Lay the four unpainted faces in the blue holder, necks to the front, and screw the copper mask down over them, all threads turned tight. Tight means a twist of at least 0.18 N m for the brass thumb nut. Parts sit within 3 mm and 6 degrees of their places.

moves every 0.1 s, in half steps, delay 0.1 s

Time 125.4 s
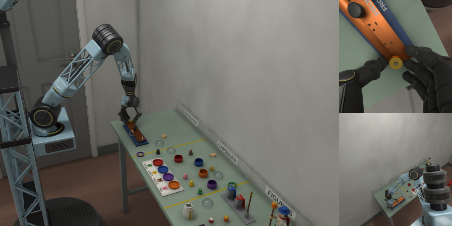C528 R448768731499600500402499518033t500471675i530527678m500527678r470527678e434616651

R501500502500408500500
R500500500500408500500
R500500500500410500500
R500502500501410502500
R498502501501408502500
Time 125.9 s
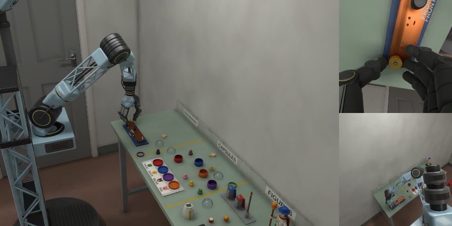C528 R448768731499600499423499437033t500471675i530527678m500527678r470527678e443624643

R500500500501408502500
R499500498500410500500
R499500498500410500500
R498500501501408502500
R498500501501408502500
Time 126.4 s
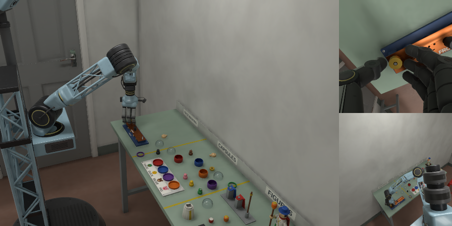C528 R448768731500600499497499400033t500471675i530527678m500527678r470527678e451635636

R499502498503412501500
R497502499502414499500
R500500500500414500500
R500500500500412500500
R500500500501412502500
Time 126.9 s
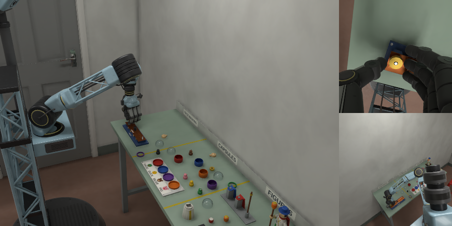C528 R448768731501600499572499431033t500471675i530527678m500527678r470527678e457644630

R499500498501414502500
R501500497500416500500
R501500497500416500500
R499500498500416500500e516538483
R502500499501416502500
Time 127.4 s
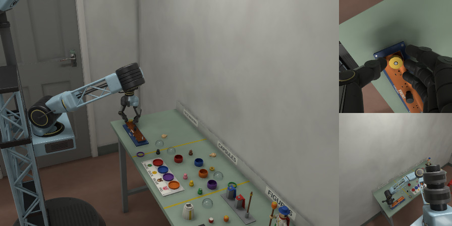C528 R448768730501600500600499505033t500471675i530527678m500527678r470527678e461653625

R502500499501418502500
R502500499500418500500
R500500500500422500500t500502501i500496500m500496500r500497501
R500500500500428500500t500504501i500494500m500494500r500496501
R500500500500448500500r500495500
